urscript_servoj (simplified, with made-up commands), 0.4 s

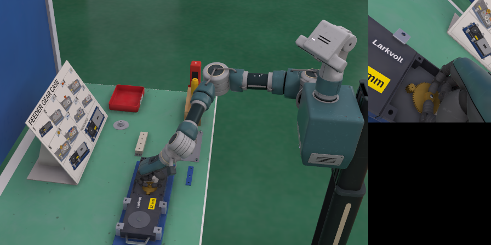R joints 85 11 -103 86 -133 71 -92, 599 97 32, 1 0 -100, 100 -1 1, 3, tips 17 33 106, 18 59 108, 6 44 68, -10 40 60, -21 40 55. Torso joints 688. Base. Camera 387 1287 1236, 7 -79 -60, -99 -11 3
servoj([1.4897, 0.1952, -1.7954, 1.5036, -2.3146, 1.2345, -1.6094])
rq_move(246)
set_thumb([0.017, 0.033, 0.106])
set_index([0.018, 0.059, 0.108])
set_middle([0.006, 0.044, 0.068])
set_ring([-0.010, 0.040, 0.060])
set_little([-0.021, 0.040, 0.055])
set_torso([0.688])
set_base([0.000, 0.000, 0.0000])

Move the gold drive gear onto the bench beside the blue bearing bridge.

servoj([1.5011, 0.1953, -1.7891, 1.5087, -2.3021, 1.2438, -1.6144])
rq_move(255)
set_thumb([0.018, 0.039, 0.104])
set_index([0.019, 0.051, 0.104])
set_middle([0.007, 0.044, 0.064])
set_ring([-0.010, 0.040, 0.058])
set_little([-0.021, 0.041, 0.052])
